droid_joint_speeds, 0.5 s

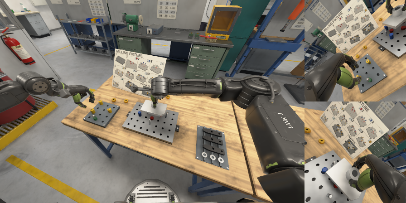R joints 89 22 -95 104 51 -83 90, 511 -22 134, 0 2 -100, 100 -7 0, 33, tips 15 23 124, 24 72 125, 6 70 125, -10 42 56, -22 42 51. L joints 95 76 -96 107 87 -52 7, 488 336 161, -1 0 -100, -91 42 1, 27, tips 15 -26 124, 24 -68 125, 6 -68 125, -10 -41 66, -22 -39 60. Torso joints 460. Base. Head -1 46. Camera 105 1 570, 69 -1 -72, -2 -100 0

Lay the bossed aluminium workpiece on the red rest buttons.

[-0.03, 0.01, 0.00, 0.01, -0.03, 0.04, 0.02, 0.81, 0.000, 0.000, 0.000, 0.000, 0.000, 0.000, 0.000, 0.000, 0.000, 0.000, 0.000, 0.000, 0.000, 0.000, 0.000, 0.00, 0.00, 0.00, 0.00, 0.00, 0.00, 0.00, 0.71, 0.000, 0.000, 0.000, 0.000, 0.000, 0.000, 0.000, 0.000, 0.000, 0.000, 0.000, 0.000, 0.000, 0.000, 0.000, 0.000, 0.000, 0.000, 0.000, 0.00, 0.00]
